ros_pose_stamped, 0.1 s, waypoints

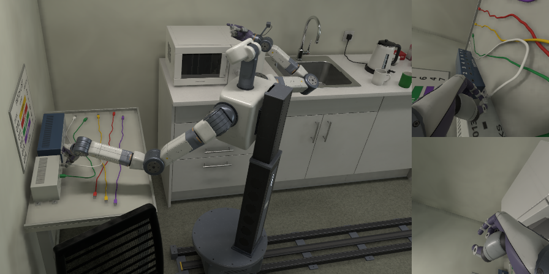R 341 -406 573, 62 69 37, 77 -63 -12, 14, tips 15 26 125, 16 67 125, 6 44 75, -10 40 66, -21 39 59. L 695 524 59, 39 34 -85, -68 74 -2, 2, tips 16 -35 124, 16 -58 125, 7 -45 62, -10 -42 56, -22 -42 51. Base. Camera -519 1539 1303, 36 -74 -57, -87 -49 8
right_pose: {position: {x: 0.3406, y: -0.4064, z: 0.5734}, orientation: {x: -0.525, y: -0.197, z: -0.733, w: 0.385}}
right_gripper: {position: 0.0144}
right_thumb: {thumb_x: 0.0147, thumb_y: 0.0260, thumb_z: 0.1246}
right_index: {index_x: 0.0155, index_y: 0.0671, index_z: 0.1251}
right_middle: {middle_x: 0.0063, middle_y: 0.0437, middle_z: 0.0747}
right_ring: {ring_x: -0.0099, ring_y: 0.0400, ring_z: 0.0663}
right_little: {little_x: -0.0207, little_y: 0.0389, little_z: 0.0594}
left_pose: {position: {x: 0.6947, y: 0.5235, z: 0.0585}, orientation: {x: -0.351, y: 0.896, z: 0.092, w: 0.256}}
left_gripper: {position: 0.0019}
left_thumb: {thumb_x: 0.0155, thumb_y: -0.0346, thumb_z: 0.1239}
left_index: {index_x: 0.0159, index_y: -0.0580, index_z: 0.1252}
left_middle: {middle_x: 0.0069, middle_y: -0.0451, middle_z: 0.0623}
left_ring: {ring_x: -0.0099, ring_y: -0.0421, ring_z: 0.0561}
left_little: {little_x: -0.0218, little_y: -0.0415, little_z: 0.0509}
base: {forward: 0.0000, left: 0.0000, turn_left: 0.000}

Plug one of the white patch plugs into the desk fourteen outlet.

right_pose: {position: {x: 0.3406, y: -0.4065, z: 0.5734}, orientation: {x: -0.525, y: -0.197, z: -0.733, w: 0.385}}
right_gripper: {position: 0.0143}
right_thumb: {thumb_x: 0.0148, thumb_y: 0.0257, thumb_z: 0.1246}
right_index: {index_x: 0.0153, index_y: 0.0674, index_z: 0.1251}
right_ring: {ring_x: -0.0099, ring_y: 0.0401, ring_z: 0.0665}
right_little: {little_x: -0.0204, little_y: 0.0389, little_z: 0.0594}
left_pose: {position: {x: 0.6968, y: 0.5271, z: 0.0585}, orientation: {x: -0.355, y: 0.894, z: 0.093, w: 0.255}}
left_gripper: {position: 0.0006}
left_thumb: {thumb_x: 0.0189, thumb_y: -0.0577, thumb_z: 0.1148}
left_index: {index_x: 0.0201, index_y: -0.0354, index_z: 0.1154}
left_ring: {ring_x: -0.0095, ring_y: -0.0409, ring_z: 0.0572}
left_little: {little_x: -0.0211, little_y: -0.0406, little_z: 0.0516}
base: {forward: 0.0004, left: 0.0003, turn_left: 0.000}
